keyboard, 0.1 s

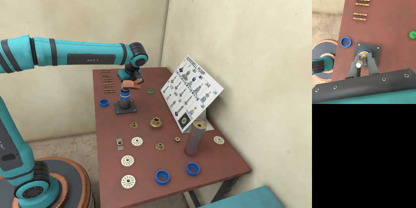R -117 474 804, -27 91 32, 77 0 64, 18. Camera 624, 6 58 81, 99 -11 0

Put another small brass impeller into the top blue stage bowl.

> f2 w1 x4
